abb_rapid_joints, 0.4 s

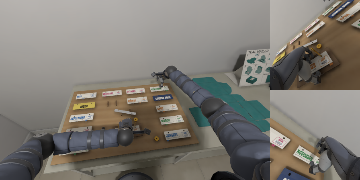R joints 55 27 -51 50 42 -50 20, 731 -284 944, 0 0 -100, 100 -1 0, 37, tips 15 11 113, 15 83 114, 6 44 74, -10 40 66, -21 39 60. L joints 45 19 -94 106 6 -84 95, 410 -17 880, 1 -4 -100, -100 1 -1, 37, tips 15 -11 113, 15 -83 114, 6 -43 74, -10 -40 66, -22 -39 59. Torso joints 840. Base. Camera 129 -11 1551, 67 -9 -73, -13 -99 0
T_ROB_R: MoveAbsJ [54.9,26.7,-50.9,50.5,41.5,-49.9,19.6], vmax, fine, tool0;
T_ROB_R: g_MoveTo 36.7;
T_ROB_R: Set_thumb [15.3,11.4,113.0];
T_ROB_R: Set_index [15.1,82.6,113.8];
T_ROB_R: Set_middle [6.3,43.6,74.4];
T_ROB_R: Set_ring [-9.8,40.0,65.9];
T_ROB_R: Set_little [-21.2,38.7,59.7];
T_ROB_L: MoveAbsJ [45.1,19.4,-94.3,106.5,5.9,-84.2,94.6], vmax, fine, tool0;
T_ROB_L: g_MoveTo 37.2;
T_ROB_L: Set_thumb [15.2,-10.8,113.3];
T_ROB_L: Set_index [15.1,-82.9,114.1];
T_ROB_L: Set_middle [6.3,-43.3,74.1];
T_ROB_L: Set_ring [-10.0,-40.5,65.7];
T_ROB_L: Set_little [-21.7,-39.0,59.3];
Set_torso [839.7];
Set_base [0.0,0.0,0.0];

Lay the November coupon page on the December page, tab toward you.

T_ROB_R: MoveAbsJ [53.8,24.6,-51.0,45.6,41.4,-45.8,18.0], vmax, fine, tool0;
T_ROB_R: g_MoveTo 37.2;
T_ROB_R: Set_thumb [14.5,10.8,113.0];
T_ROB_R: Set_index [14.8,82.9,113.7];
T_ROB_R: Set_middle [6.6,44.1,74.8];
T_ROB_R: Set_ring [-10.0,40.0,66.7];
T_ROB_R: Set_little [-20.6,38.6,60.0];
T_ROB_L: MoveAbsJ [47.5,19.9,-91.6,112.2,9.2,-89.5,92.8], vmax, fine, tool0;
T_ROB_L: g_MoveTo 36.9;
T_ROB_L: Set_thumb [15.1,-10.7,113.3];
T_ROB_L: Set_index [15.0,-83.1,113.9];
T_ROB_L: Set_middle [6.3,-43.4,73.7];
T_ROB_L: Set_ring [-10.1,-39.8,65.1];
T_ROB_L: Set_little [-21.4,-39.0,59.3];
